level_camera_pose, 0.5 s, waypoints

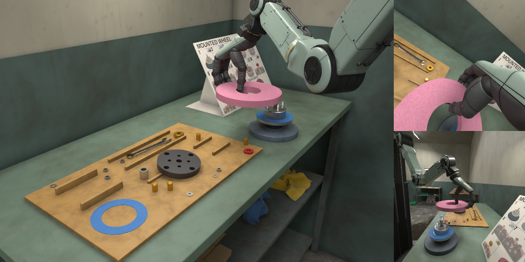R 108 317 1066, 9 99 -9, -73 12 68, 54, tips 21 19 149, 28 92 150, 5 91 150, -16 86 145. Base. Camera 493, 0 41 91, 100 0 0
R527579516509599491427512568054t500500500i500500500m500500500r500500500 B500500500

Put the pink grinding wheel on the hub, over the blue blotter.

R550575533512599490422516561039t503557478i499465490m500482495r501493498
